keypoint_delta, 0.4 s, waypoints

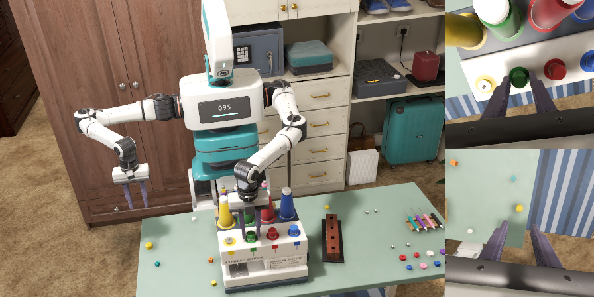R -414 1038 1283, 0 100 0, -99 0 -11, 45. L 4 1045 1092, 0 100 0, 100 0 2, 38. Base. Camera 1270, -5 54 84, 100 9 0

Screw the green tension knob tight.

R500500500500500500500500500 L500500500477500544523500455
